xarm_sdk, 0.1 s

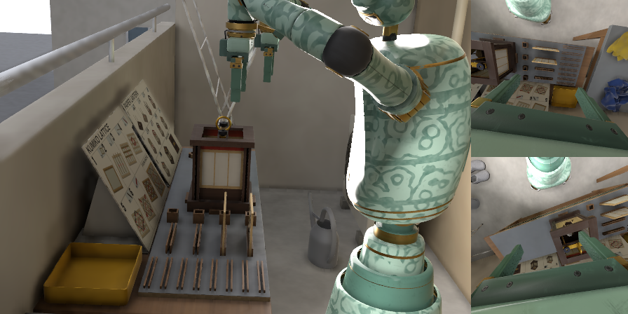R 405 -72 1143, 0 0 -100, 0 100 0, 110. L 451 314 1166, 0 0 -100, 0 100 0, 110. Base. Camera 326 1573 1415, 9 -95 -31, -99 -11 4
right.set_servo_cartesian([404.8, -72.4, 1143.2, -179.9, -0.1, -180.0])
right.set_gripper_position(850)
left.set_servo_cartesian([450.9, 314.3, 1165.7, -179.9, 0.0, -179.9])
left.set_gripper_position(850)
base.move(0.0, 0.0, 0.0)

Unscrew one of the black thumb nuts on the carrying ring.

right.set_servo_cartesian([405.2, -73.2, 1143.0, -180.0, -0.1, -180.0])
left.set_servo_cartesian([451.3, 313.4, 1165.7, -180.0, 0.0, -179.9])
base.move(18.4, 5.2, 1.9)
